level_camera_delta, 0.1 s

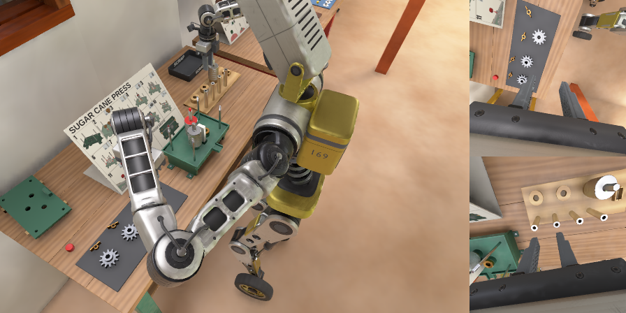R -75 761 1072, -1 100 0, 40 0 91, 30. L -198 668 436, 0 100 0, 92 0 -40, 42. Base. Camera 975, 4 79 61, 100 -5 0

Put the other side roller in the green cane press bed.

R505511551500503500500 L500500500 B500500500
